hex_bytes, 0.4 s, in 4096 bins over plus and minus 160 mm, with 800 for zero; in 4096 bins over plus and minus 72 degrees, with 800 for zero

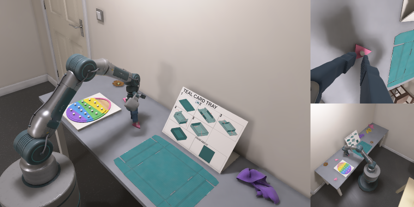R -78 971 1205, 9 95 -30, 32 -31 -89, 18. Base. Camera 1768, 3 57 82, 100 -5 0

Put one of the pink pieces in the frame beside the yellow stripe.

87488E8568048057EBCDF800800800
